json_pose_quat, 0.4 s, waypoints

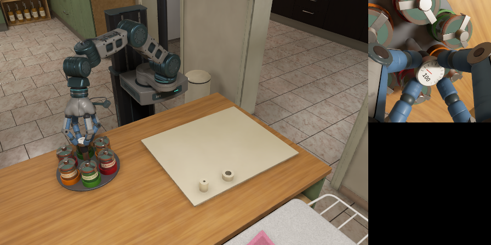R 453 -490 144, 28 -20 -94, 11 -96 24, 34, tips 0 -26 157, 27 0 156, 0 27 157, -27 0 157. Base. Camera 1382 -676 847, -67 46 -58, 56 83 0
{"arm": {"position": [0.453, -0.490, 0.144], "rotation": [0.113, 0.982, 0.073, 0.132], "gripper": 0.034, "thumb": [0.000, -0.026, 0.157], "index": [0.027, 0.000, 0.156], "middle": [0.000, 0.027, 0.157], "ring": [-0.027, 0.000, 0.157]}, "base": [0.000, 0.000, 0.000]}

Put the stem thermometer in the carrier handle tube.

{"arm": {"position": [0.454, -0.490, 0.142], "rotation": [0.114, 0.982, 0.073, 0.132], "gripper": 0.045, "thumb": [0.000, -0.032, 0.157], "index": [0.032, 0.000, 0.157], "middle": [0.000, 0.033, 0.157], "ring": [-0.033, 0.000, 0.157]}}
